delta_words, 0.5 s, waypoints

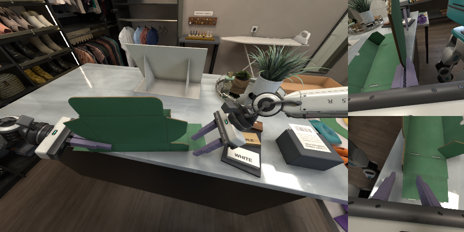R 85 403 250, -62 78 1, 1 -1 100, 58. L -235 374 232, 92 40 4, 1 7 -100, 3. Base. Head 0 45. Camera 432, 0 70 71, 100 0 0

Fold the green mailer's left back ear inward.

R left 31 near 76 tipnear 1 tipleft 4 L down 4 near 1 tipaway 0 close 3 B500500500
